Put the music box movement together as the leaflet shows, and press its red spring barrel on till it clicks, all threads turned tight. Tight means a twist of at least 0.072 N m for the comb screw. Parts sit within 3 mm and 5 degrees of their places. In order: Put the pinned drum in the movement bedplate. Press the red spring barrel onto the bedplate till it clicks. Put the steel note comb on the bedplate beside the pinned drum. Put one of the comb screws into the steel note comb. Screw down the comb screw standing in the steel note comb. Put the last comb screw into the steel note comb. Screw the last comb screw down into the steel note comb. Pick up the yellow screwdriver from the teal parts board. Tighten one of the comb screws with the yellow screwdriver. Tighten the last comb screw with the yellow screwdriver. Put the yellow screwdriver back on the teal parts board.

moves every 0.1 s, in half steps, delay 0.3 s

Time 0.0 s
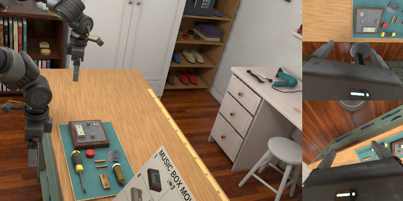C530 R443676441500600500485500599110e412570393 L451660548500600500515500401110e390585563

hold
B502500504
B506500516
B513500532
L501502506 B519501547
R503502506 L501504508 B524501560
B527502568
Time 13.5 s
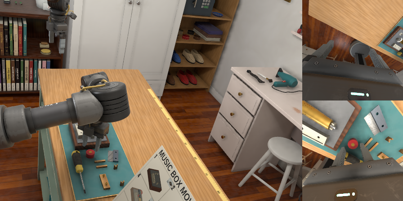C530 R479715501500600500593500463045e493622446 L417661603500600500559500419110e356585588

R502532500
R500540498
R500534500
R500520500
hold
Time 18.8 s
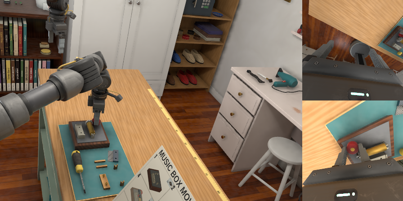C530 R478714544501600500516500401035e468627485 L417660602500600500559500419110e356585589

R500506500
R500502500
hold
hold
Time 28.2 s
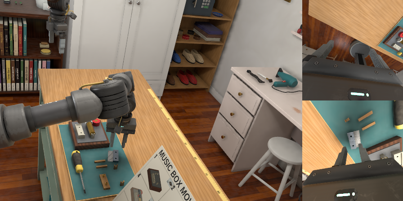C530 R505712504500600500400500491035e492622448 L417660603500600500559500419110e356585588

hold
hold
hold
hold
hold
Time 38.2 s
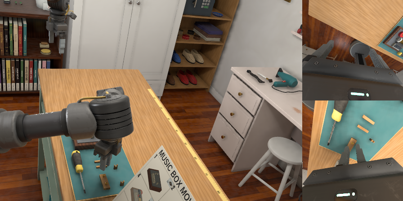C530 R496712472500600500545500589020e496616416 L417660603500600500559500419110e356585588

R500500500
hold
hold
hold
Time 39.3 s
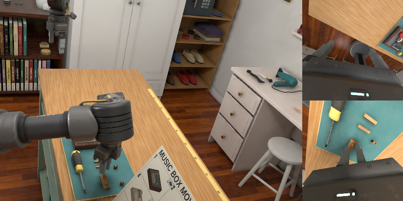C530 R497716471500600500545500589020e497618417 L417660603500600500559500419110e356585588

hold
R500500500
R500500500500500498480
hold
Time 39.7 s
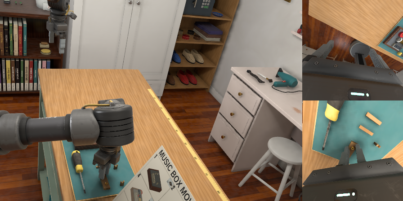C530 R497721471500600500545500589020e498622418 L417660603500600500559500419110e356585588

hold
hold
hold
hold
R500484500
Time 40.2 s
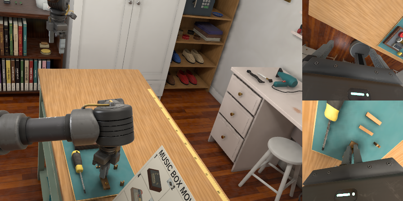C530 R497721471501600500545500589008e498622418 L417660603500600500559500419110e356585588

R498466500
R496436504500498500500
R491420511500494502500
R483420528500486500500
R471438547500480500500
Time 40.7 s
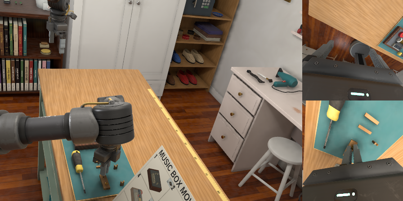C530 R497717471501600500545500589008e497620417 L418661603500600500559500419110e356585588

R457464568498472500500e481462570
R447486587498464500500
R437498604500454500500
R430500615502450502500
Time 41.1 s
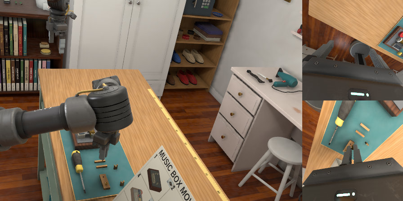C530 R492702478501600500536499593008e494611420 L417660603500600500559500419110e356585588

R428500615500450502500
R430504609500452500500
R440508592502460500500
R454512576502468500500
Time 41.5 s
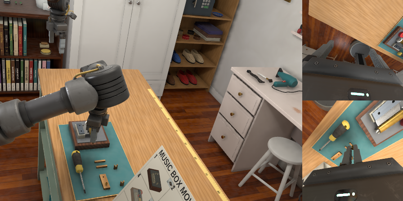C530 R479701499500600500505500600008e489607440 L417661603500600500559500419110e356585589

R468516553502476500500
R478518534500484500500
R490514515500492500500
R497508506
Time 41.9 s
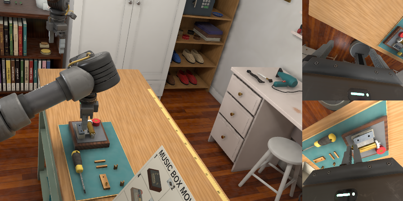C530 R467704518500600500476500597008e480609463 L417661603500600500559500419110e356585588

R500504500
hold
hold
hold
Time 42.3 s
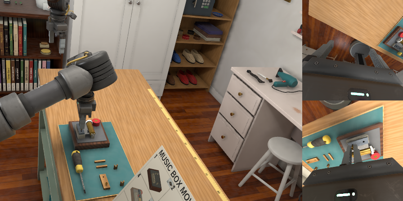C530 R466706520500600500473500596008e479610465 L417661603500600500559500419110e356585588

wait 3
R500504500
R500508500
R500512500
R500512500
hold
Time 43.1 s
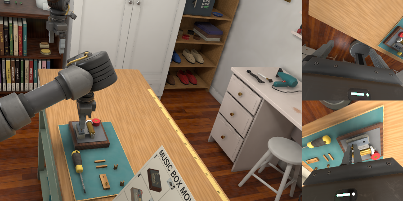C530 R466706520500600500473500596008e479611465 L417660603500600500559500419110e356585589

hold
hold
R500504500
R500508500
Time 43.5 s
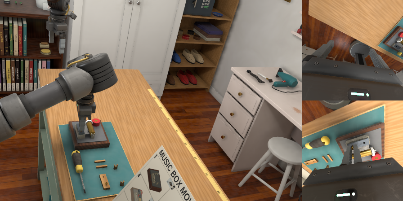C530 R466708520500600500473500596008e479612466 L417661603500600500559500419110e356585589

R500512500
R500510498500508500500
R500506498500550500500e504508498
R500500500500596500500
R500500500500622500500
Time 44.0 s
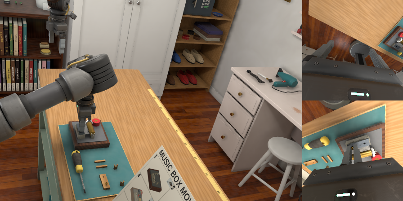C530 R466710520500600500473500596008e479613466 L417660603500600500559500419110e356585588

R500500500500628500500
R500500500500630500500
R500500500500630498500e504508498
R500500500500630498500e500500500
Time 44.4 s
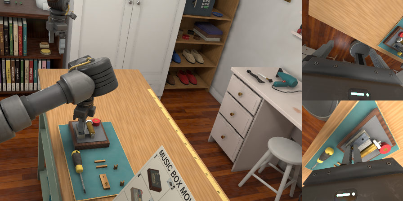C530 R466710520500600500526500597008e481616466 L417660603500600500559500419110e356585588

R500500500500630500500e500500500
R500500500500628500500e500498500
R500500500500628500500
R500500500500630500500e498496500
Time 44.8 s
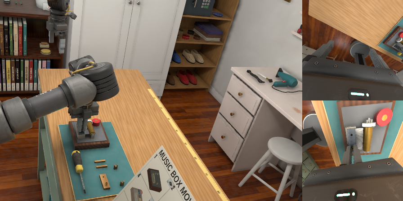C530 R466710520500600500592500540008e482619466 L417660603500600500559500419110e356585588

R500500500500630500500
R500500500500628498500e498494500
R500500500500630500500e500498500
R500500500500628500500
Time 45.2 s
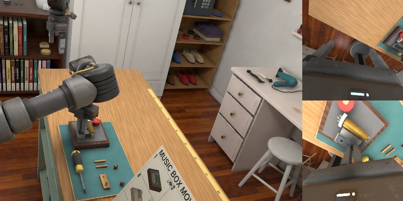C530 R466710520500600500588500453008e482619465 L417661603500600500559500419110e356585589

R500500500500630500500e500500500
R500500500500630500500
R500500500500630500500e498494500
R500500500500628500500e500500500
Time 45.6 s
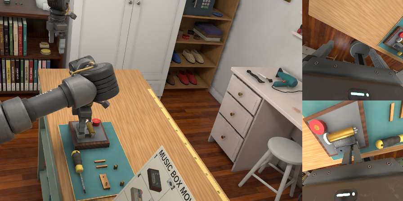C530 R466710520500600500508500400008e482620465 L417660603500600500559500419110e356585589

R500500500500630500500e498494500
R500500500500630500500e500500500
R500500500500630500500e500500500
R500500500500628500500e500500500
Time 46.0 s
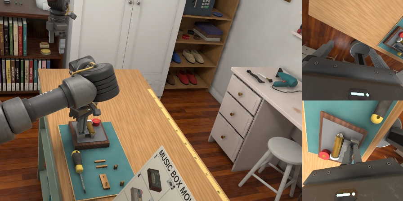C530 R466710520500600500435500424008e482619465 L417660603500600500559500419110e356585589

R500500500500622500510
R500500500500580500507
R500500500500534500500e500500500
hold
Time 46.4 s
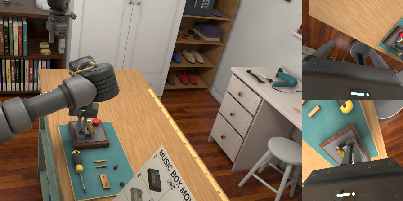C530 R466710520500600500401500514008e482620465 L417660603500600500559500419110e356585589

hold
hold
hold
R500500500500450500500
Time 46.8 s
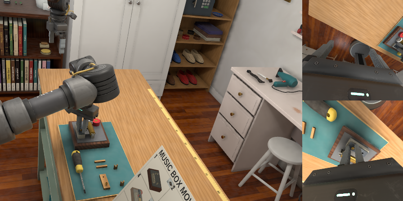C530 R466711520500600500408500538015e482620465 L417660603500600500559500419110e356585588

R500498500500400500500
R500498500500374500500e490474501
R498498500500372500500
R500500500500370500500
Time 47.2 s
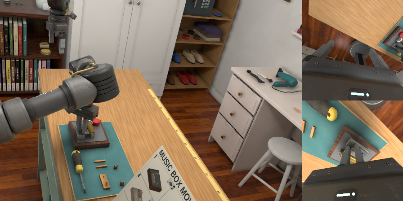C530 R466711520500600500404500528015e482620465 L417660603500600500559500419110e356585588

R500500498500370500500e485474505
R500500498500372500500
R500500500500370500500
R500500500500372500500e483474506
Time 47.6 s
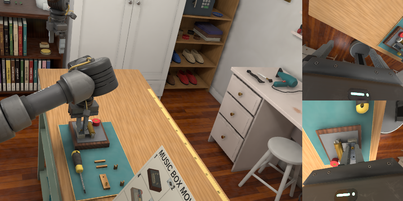C530 R466710520500600500418500443015e480615466 L417660603500600500559500419110e356585588

R500500500500372500500
R500498500500372500500
R500500498500372500500
R500498498500372500500e492488501
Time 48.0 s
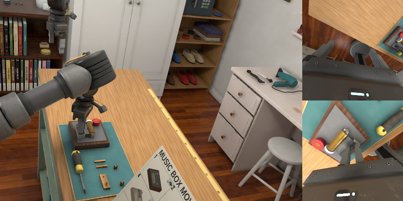C530 R466711520500600500493500400015e477610467 L417660603500600500559500419110e356585588

R500500498500370500500e500498498
R500500500500372500500
R500500500500372500500e500500500
R500498500500370500500
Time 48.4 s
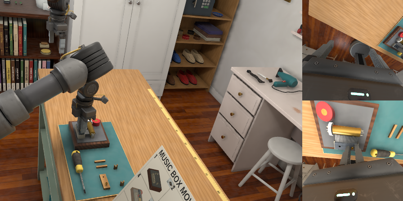C530 R466710520500600500573500432015e474606468 L417661603500600500559500419110e356585589

R500500500500370500500e506506497
R500500500500370500500
R500502500500372500500e504506498
R500500500500372500500
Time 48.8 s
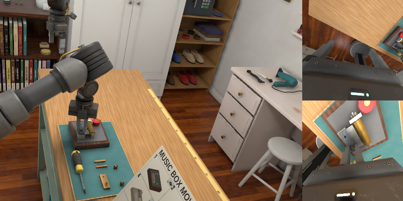C530 R466710520500600500599500514015e474605468 L417661603500600500559500419110e356585588

R500500500500372500500e502502498
R500498500500372500500
R500500500500378500485
R500500498498420500500
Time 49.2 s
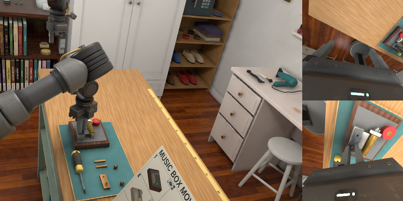C530 R466711520500600500550500586015e474606468 L417661603500600500559500419110e356585588

R498500500498468500500
hold
R498500498500508500500
R498500500500550500500
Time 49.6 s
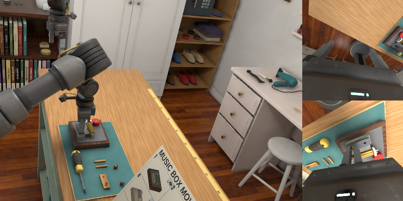C530 R466710520500600500475500597008e472604469 L417660603500600500559500419110e356585588

R498500500500596500500
R498500500502624500500
R498500500502630500500
R498500500502630502500
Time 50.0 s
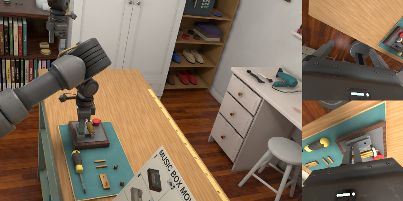C530 R466710520501600500493500600008e473605469 L417661603500600500559500419110e356585589

R498500500502630502500
R498500500502628500500
R500500500500630500500
R500500500500630500500e512524497
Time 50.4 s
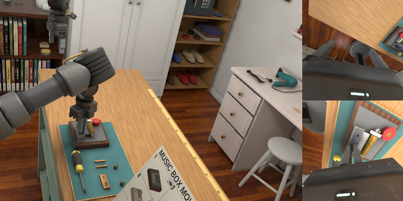C530 R466710520500600500566500575008e477610467 L417661603500600500559500419110e356585588

R500500500500630500500
R500500502500628500500
R500500502500628500500
R500500500502628500500e506512497
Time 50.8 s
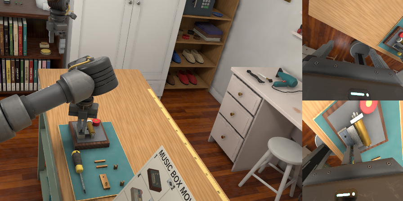C530 R466711520500600500599500484008e481616466 L417660603500600500559500419110e356585588

R500500500502630500500e500498498
R500500500500630500500
R500500500500628500500e498498502
R500500500500628500500
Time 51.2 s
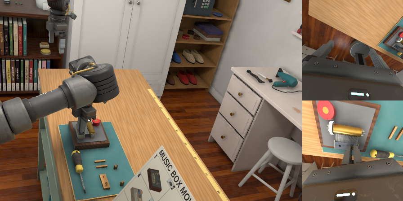C530 R466711520500600500550500413008e482619465 L417660603500600500559500419110e356585588

R500500500500630500500e496494504
R500500500500630500500e500502502
R500500500500628500500e498494502
R500500500500630500500e500498500
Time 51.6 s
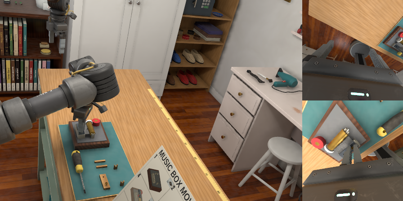C530 R466711520500600500474500403008e482620465 L417660603500600500559500419110e356585588

R500500500500628500500e500500500
R500500498500630500500e500502500
R500500498500620500510
R500500498500580500507e502504498
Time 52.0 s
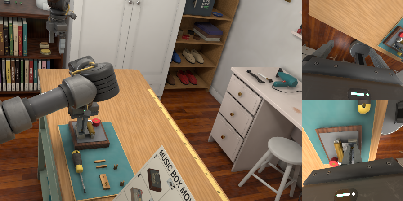C530 R466711520500600500408500460008e482619465 L417660603500600500559500419110e356584589

R500500498500534500500
hold
R498500500500492500500
R500500502500450500500
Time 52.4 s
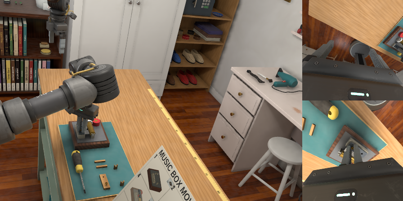C530 R466711520500600500407500537015e482620465 L417661603500600500559500419110e356585588

R500498502500404500500
R500498500500378500500e490474501
R498498498500372500500
R500498498500370500500
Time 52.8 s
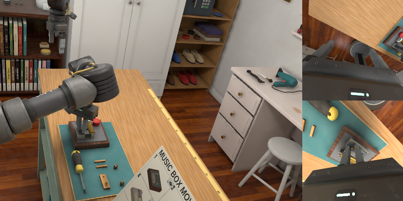C530 R466711520500600500404500526015e482620465 L417660603500600500559500419110e356585588

R500500500500370500500e485472505
R500500500500372500500
R500500500500372500500
R500500500500370500500e481474506
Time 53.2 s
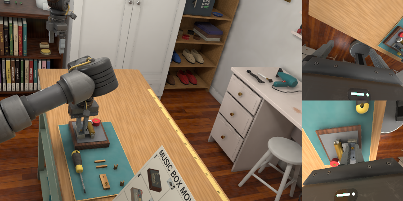C530 R466710520500600500418500443015e480615466 L417660603500600500559500419110e356585588

R500500498500370500500
R500498498500370498500
R500498500500372500500
R500500500500372500500e491490505
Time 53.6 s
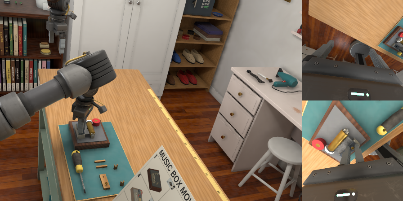C530 R466711520500600500504500400015e476608467 L417661603500600500559500419110e356585588

R500500500500370500500e504504500
R500500498500370500500
R500500500500372500500e502502498
R500500500500372500500
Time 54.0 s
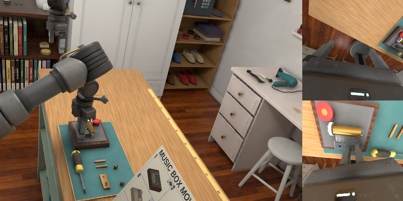C530 R466710520500600500573500432015e474606468 L417660603500600500559500419110e356585588

R500500500500372500500e502504498
R500500500500370500500
R500500500500370500500e504506498
R500500500500370500500
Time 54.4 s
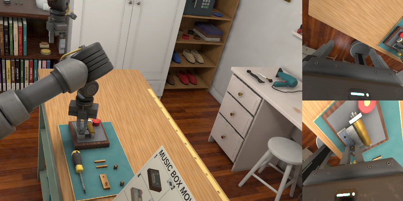C530 R466711520500600500599500514015e474606468 L417661603500600500559500419110e356585589

R500500500500372500500e504504498
R500500500500372500500
R500500498500378500485
R500500498500420500500
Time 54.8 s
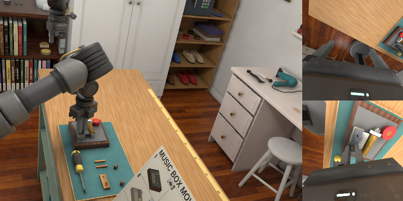C530 R466711520500600500550500586015e474606468 L417660603500600500559500419110e356585588

R498498500500466500500
hold
hold
hold
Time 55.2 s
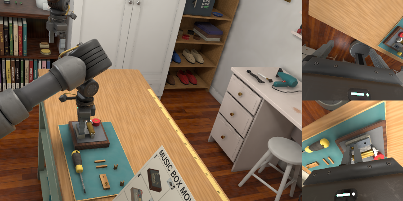C530 R466711520500600500475500597008e473604469 L417661603500600500559500419110e356585588

hold
R500500500500550500500
R500500500500600500500
R500500500500626500500
R500500500500628500500
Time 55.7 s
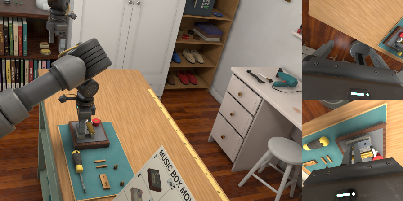C530 R466711520500600500475500597008e473605469 L417661603500600500559500419110e356585588

R498500500502628500500
R500500500502630500500e517522492
R500500500502628500500
R500500500500630500500
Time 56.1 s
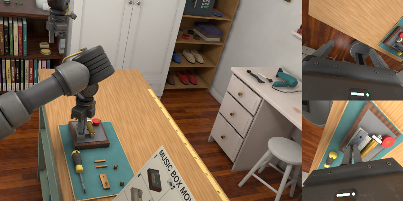C530 R466711520500600500547500588008e476609468 L417660603500600500559500419110e356585588

R500500500500628500500
R500500502500630500500
R500500502502628500500
R500500502502628500500e511520495
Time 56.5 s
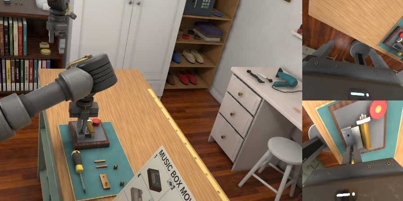C530 R466711520500600500600500507008e480615466 L417660603500600500559500419110e356585588

R500500502502628500500
R500500500500628500500e500500500
R500500500500628500500
R500500500500630500500e498496502
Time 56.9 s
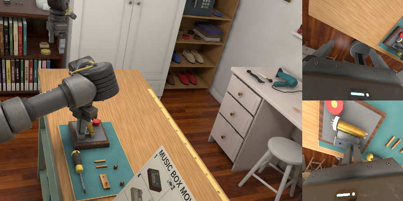C530 R466711520500600500568500427008e482620465 L417660603500600500559500419110e356585588

R500500500500630500500e500500500
R500500500500630500500e498494500
R500500500500630500500e500500500
R500500500500630500500e500500500
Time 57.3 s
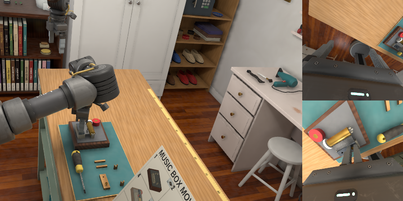C530 R466711520500600500496500400008e483620465 L417660603500600500559500419110e356585588

R500500500500630500500e500498500
R500500500500628500500
R500500500500630500500e498496500
R500500500500622500510
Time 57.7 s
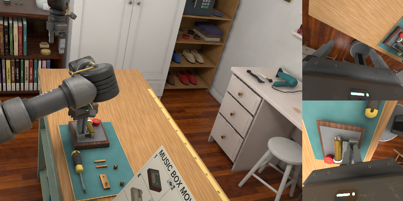C530 R466711520500600500413500450008e482620465 L417661603500600500559500419110e356585589

R500500500500578500507
R500500500500534500500
hold
R498498498500492500500
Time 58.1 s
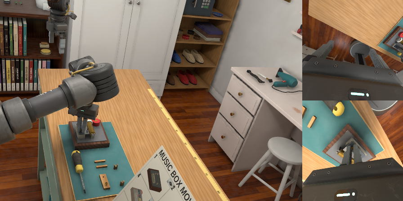C530 R466711520500600500403500524008e482620466 L417661603500600500559500419110e356585588

R498498500500450500500e494480499
R500498500500404500500
R500498500500376500500
R500500498500372500500
